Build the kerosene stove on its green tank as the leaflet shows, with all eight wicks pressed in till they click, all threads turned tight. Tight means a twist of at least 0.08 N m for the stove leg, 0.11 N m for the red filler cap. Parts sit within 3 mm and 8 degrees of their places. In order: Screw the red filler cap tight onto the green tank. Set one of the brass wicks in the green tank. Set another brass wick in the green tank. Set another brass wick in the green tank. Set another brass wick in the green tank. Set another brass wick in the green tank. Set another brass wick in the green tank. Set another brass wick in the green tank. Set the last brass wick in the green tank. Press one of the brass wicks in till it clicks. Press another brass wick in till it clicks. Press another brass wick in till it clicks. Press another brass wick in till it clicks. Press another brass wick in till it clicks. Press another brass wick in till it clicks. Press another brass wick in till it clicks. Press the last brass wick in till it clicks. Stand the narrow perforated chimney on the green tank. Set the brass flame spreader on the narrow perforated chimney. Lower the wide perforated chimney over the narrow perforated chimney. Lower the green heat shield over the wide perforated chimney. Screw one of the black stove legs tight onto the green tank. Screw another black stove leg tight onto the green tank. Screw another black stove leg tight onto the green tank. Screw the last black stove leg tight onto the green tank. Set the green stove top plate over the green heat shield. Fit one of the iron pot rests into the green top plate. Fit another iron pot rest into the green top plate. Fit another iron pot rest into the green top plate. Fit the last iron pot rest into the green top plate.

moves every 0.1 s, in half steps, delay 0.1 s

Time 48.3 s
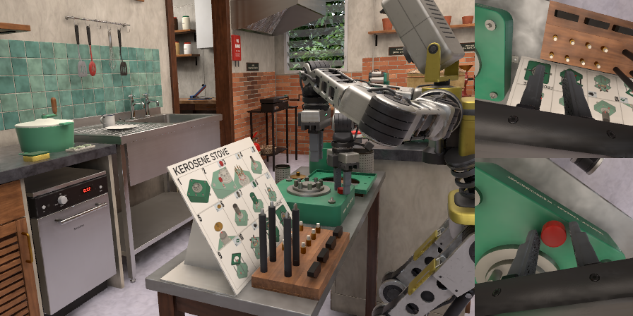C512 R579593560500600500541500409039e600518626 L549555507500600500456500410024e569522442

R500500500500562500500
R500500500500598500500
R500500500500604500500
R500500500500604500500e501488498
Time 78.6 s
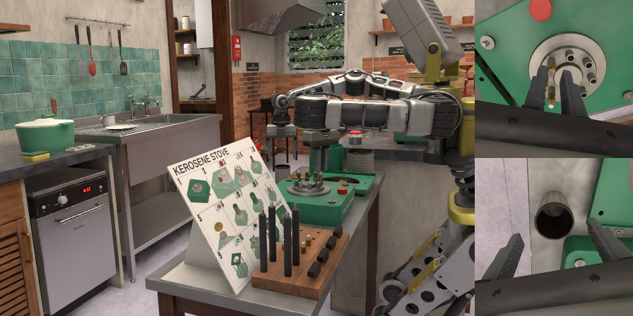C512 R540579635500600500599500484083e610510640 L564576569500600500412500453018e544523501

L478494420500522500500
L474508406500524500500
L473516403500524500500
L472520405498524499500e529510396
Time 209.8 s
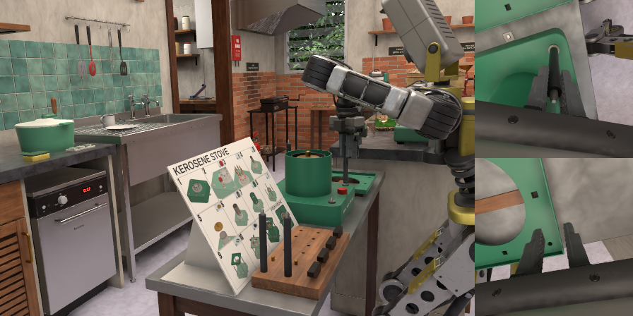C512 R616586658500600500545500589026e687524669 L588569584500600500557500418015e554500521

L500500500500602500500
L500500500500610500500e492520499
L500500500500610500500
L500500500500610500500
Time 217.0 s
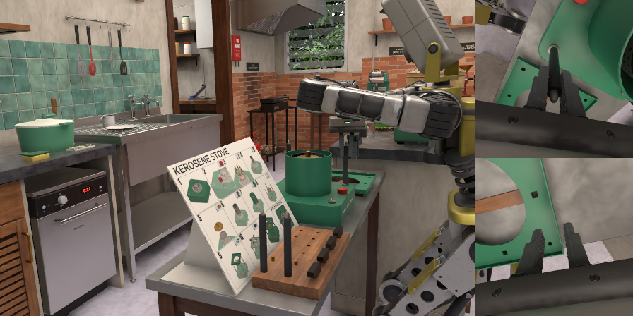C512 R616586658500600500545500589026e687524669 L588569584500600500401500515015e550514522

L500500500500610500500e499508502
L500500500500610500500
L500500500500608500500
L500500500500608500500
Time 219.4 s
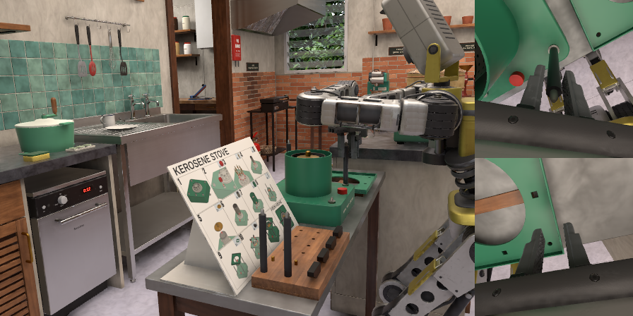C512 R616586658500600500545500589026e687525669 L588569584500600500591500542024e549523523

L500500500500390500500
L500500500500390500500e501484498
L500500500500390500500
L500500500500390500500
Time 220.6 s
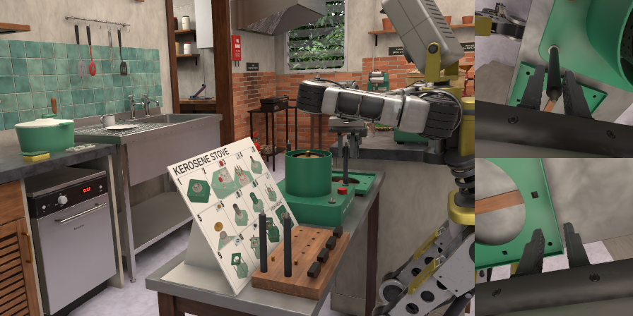C512 R616586658500600500545500589026e687524669 L588569584500600500404500529024e550515522

L500500500500390500500e503482497
L500500500500390500500
L500500500500390500500
L500498500500390500500e505478498
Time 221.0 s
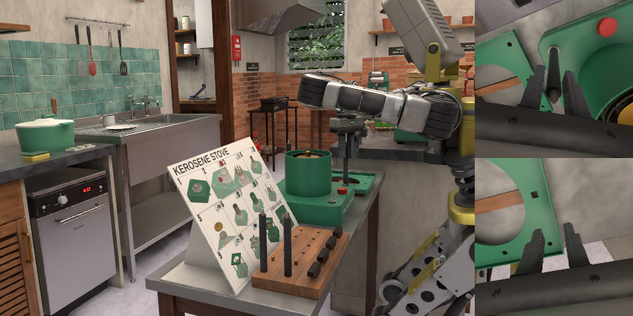C512 R616586658500600500545500589026e687524669 L588569584500600500420500440024e550511522

L500500500500392500500
L500500500500392500500
L500500500500390500500
L500500500500390500500e509474499
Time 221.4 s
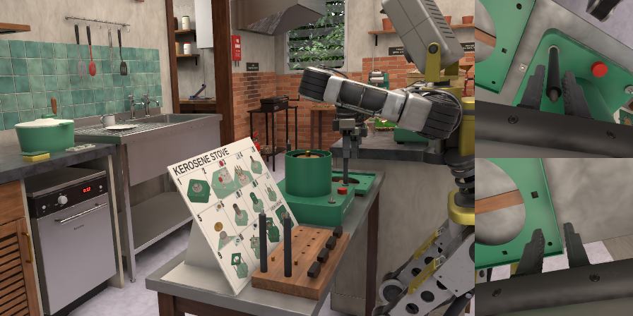C512 R616586658500600500545500589026e687524669 L588569584500600500491500400024e551507522

L500500500500390500500
L500498500500406500476
L500500500500484500500
L500500500500566500500
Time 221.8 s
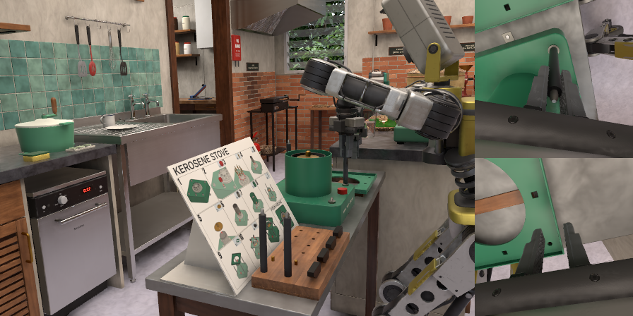C512 R616586658500600500545500589026e687524669 L588569584500600500557500418015e553502521

L500500500500602500500
L500500500500610500500e494518500
L500500500500610500500
L500500500500610500500
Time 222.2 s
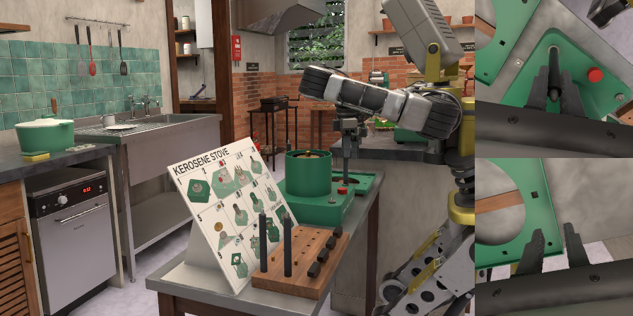C512 R616586658500600500545500589026e687524669 L588569584500600500495500400015e552506522

L500500500500610500500
L500500500501608498500e496516501
L500500500500610500500
L500500500500610500500
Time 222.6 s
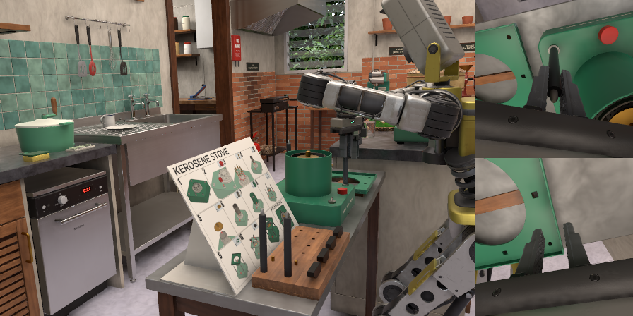C512 R616586658500600500545500589026e687524669 L588569584500600500417500445015e550511522

L500500500500610500500
L500500500500610500500e497514501
L500500500500610500500
L500500500500608500500
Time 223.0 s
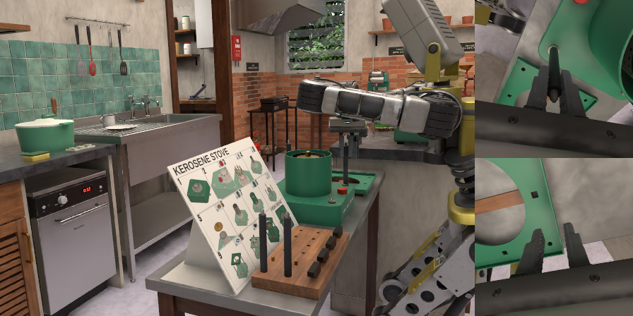C512 R616586658500600500545500589026e687524669 L588569584500600500401500515015e550514522

L500500500500608500500
L500500500500610500500e499510502
L500500500500610500500
L500500500500610500500
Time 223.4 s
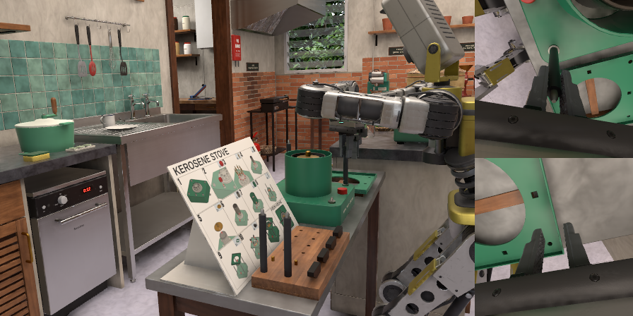C512 R616586658500600500545500589026e687524669 L588569584500600500453500588015e549518523

L500500500500610500500
L500500500500610500500e499508502
L500500500500610500500
L500500500500610500500
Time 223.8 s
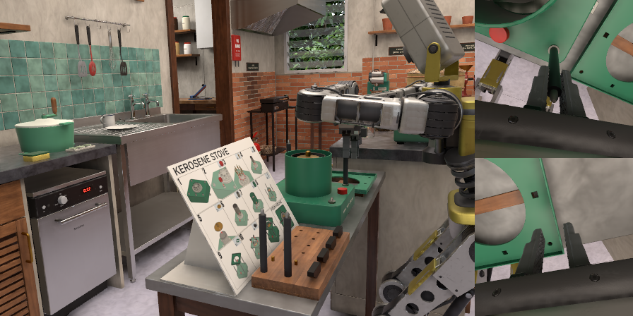C512 R616586658500600500545500589026e687524669 L588569584500600500534500594015e549521523

L500500500500610500500
L500500500500612500500e500504500
L500500500500612500500
L500500500500612500500
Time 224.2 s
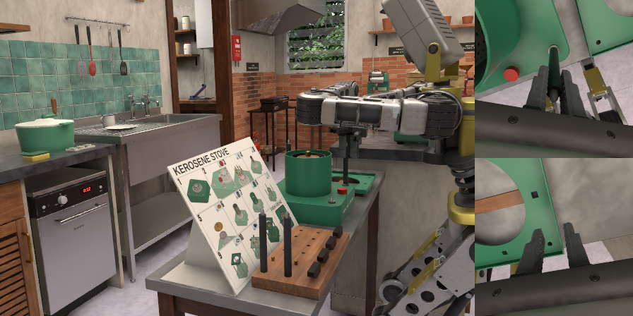C512 R616586658500600500545500589026e687524669 L588569584500600500593500538016e549523523

L500500500500610500500
L500500500500604500500
L500500500500566500500
hold
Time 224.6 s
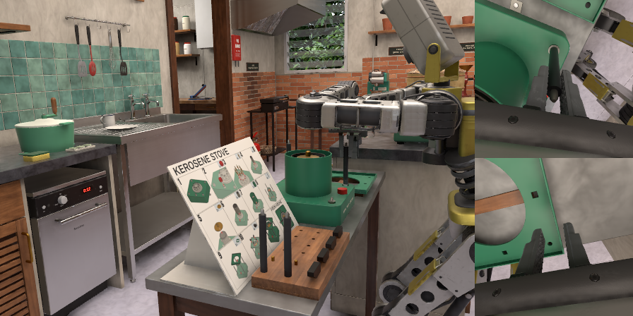C512 R616586658500600500545500589026e687525669 L588569584500600500593500463016e549525524

hold
hold
L500500500500502500510
L500500500500502500509
hold
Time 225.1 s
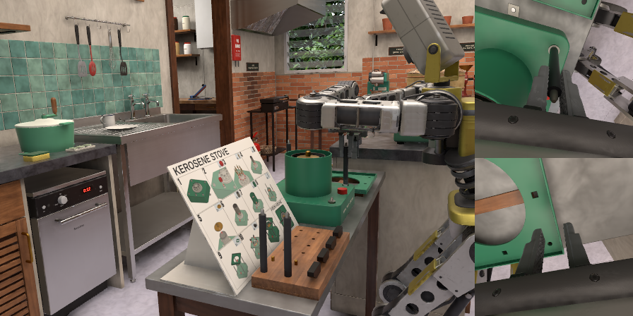C512 R616586658500600500545500589026e687525669 L588569584500600500591500459020e549525524

hold
L500488500
L500464500e501474498
L500446500
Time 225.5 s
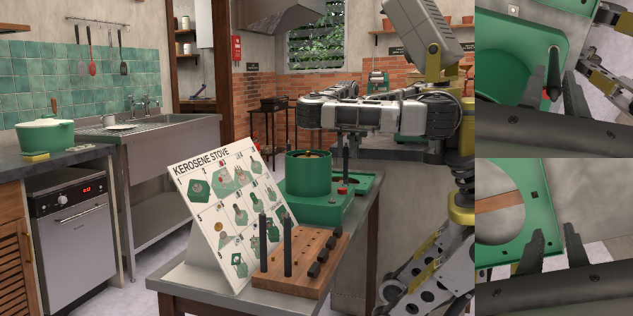C512 R616586658500600500545500589026e687525669 L588568584500600500591500459024e549525524

L500436500
L492444487500492500500
L479464463500480500500
L466484441500470500508
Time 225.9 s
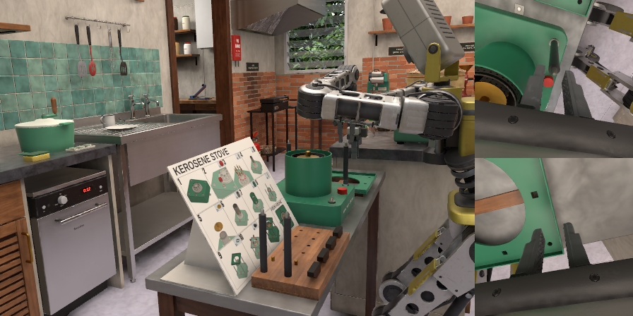C512 R616586658500600500545500589026e687524669 L587556583500600500592500461024e549517523

L457494430500464500500
L454500426500462500500e483502411
L455502424498462499500e490490403
L457504425498462499500e499482402
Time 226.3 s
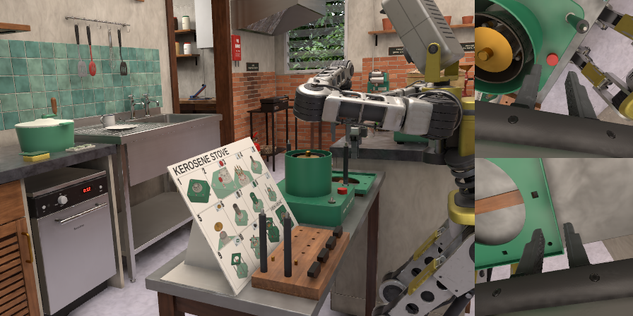C512 R616586658500600500545500589026e687524669 L578554568500600500599500486032e545517506

L457506425500462500500e505492402
L455506424500462500500e510506406
L455506424500462500500e516512408
L454506426498462499500e520514414
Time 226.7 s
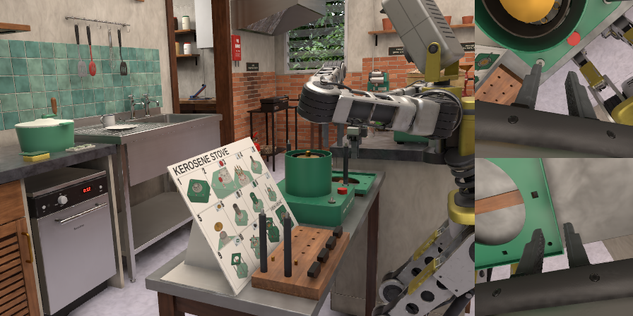C512 R616586658500600500545500589026e687524669 L570555553500600500599500512032e546516484

L454506426498464499500e526514416
L457506425500464500500
L457506425499462502500
L455506424497462501500
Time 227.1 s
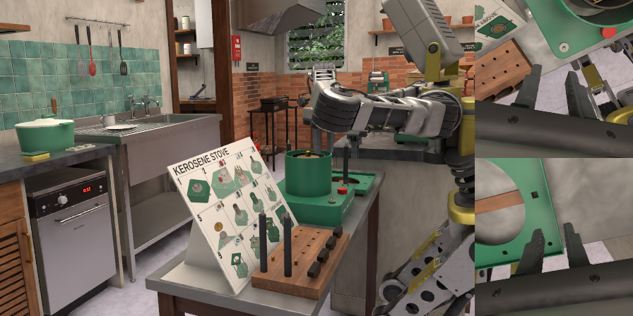C512 R616586658500600500545500589026e687524669 L558556535501600501590499543032e552520465

L454506426498462499500
L454506426500462500500
L455506424499462502500
L457506425499462502500
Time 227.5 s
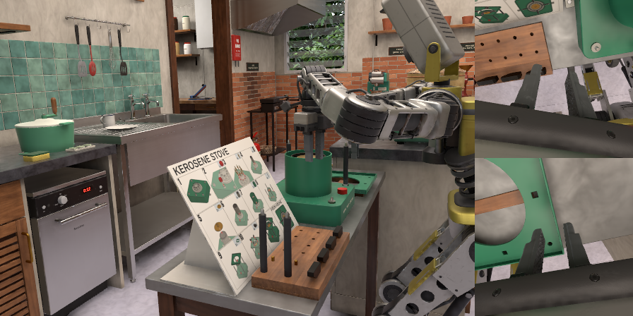C512 R616586658500600500545500589026e687524669 L548558518500600500574499567032e561523450

L454506426500462500500
L454506426500462500500
L455508424498464499500
L457508425498464499500
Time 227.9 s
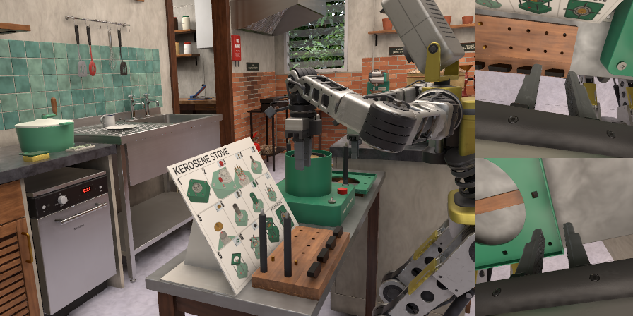C512 R616586658500600500545500589026e687524669 L538559501500600501551499586032e571526440

L457506425499462502500
L455506424499462502500
L454506426500462500500
L454508426500462500500
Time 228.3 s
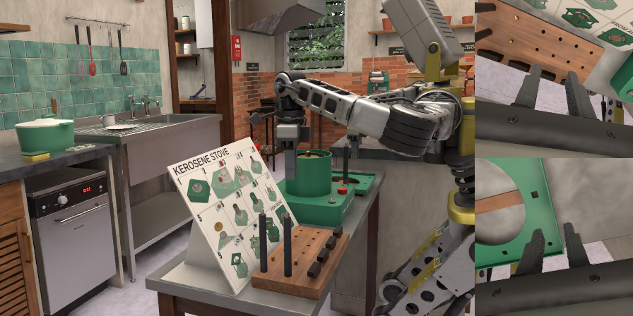C512 R616586658500600500545500589026e687524669 L528560484500600500524500597032e577527436

L456508427499462502500
L457510425497462501500
L454510426497462501500
L457516431500464500500
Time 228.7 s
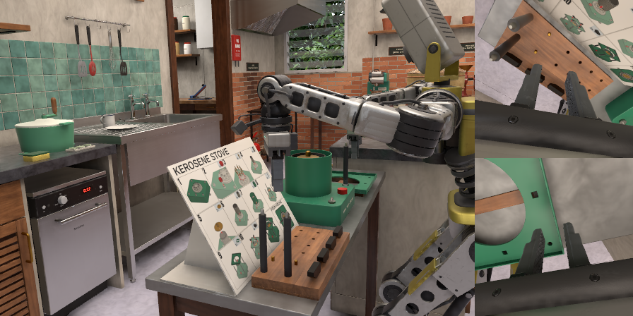C512 R616586658500600500545500589026e687524669 L518562468500600500495500600032e579527434

L463524438500468500500
L474538455499476502500
L488558481499488502500
L497566497
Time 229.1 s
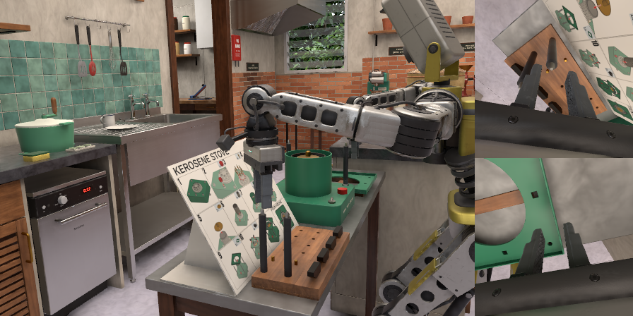C512 R616586658500600500545500589026e687524669 L510568455500600500471500596032e578528435

L500558500
L502540501
hold
hold
